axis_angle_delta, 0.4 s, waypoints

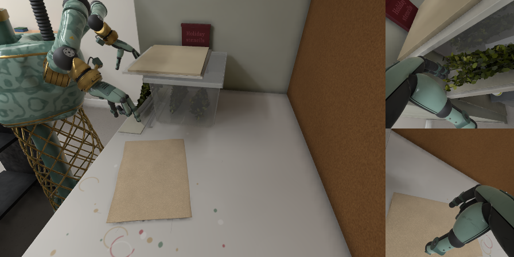R 246 -470 148, 23 6 -97, 64 -76 10, 48, tips 13 -2 105, 13 80 106, 5 37 62. L 324 -55 147, 0 0 -100, -100 0 0, 81, tips 13 10 103, 18 -89 104, 3 -89 105. Camera 204 -1045 482, 32 76 -57, 92 -39 1

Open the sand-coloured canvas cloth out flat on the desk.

right position: -1.4 -3.1 -4.0; rotation: 0.16 -0.19 -0.97 25.6; gripper: 4.7; thumb: 0.0 0.0 0.0; index: 0.0 0.0 0.0; middle: 0.0 0.0 0.0
left position: 0.0 0.0 0.0; rotation: -0.64 -0.72 0.27 0.1
